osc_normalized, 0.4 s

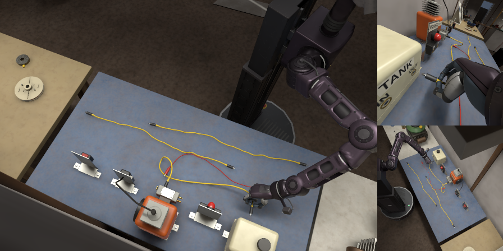R 238 -572 64, 13 -37 -92, -94 -34 1, 0, tips 15 32 90, 16 47 91, 6 38 53, -8 35 48, -18 35 43. Base. Camera 180 -891 1197, -27 32 -91, 74 68 2

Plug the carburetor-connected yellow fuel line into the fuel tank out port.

[0.028, -0.081, -0.070, -0.020, -0.016, -0.027, 1.00, 0.000, 0.000, 0.000, 0.000, 0.000, 0.000, 0.000, 0.000, 0.000, 0.000, 0.000, 0.000, 0.000, 0.000, 0.000, 0.000, 0.000, 0.000]
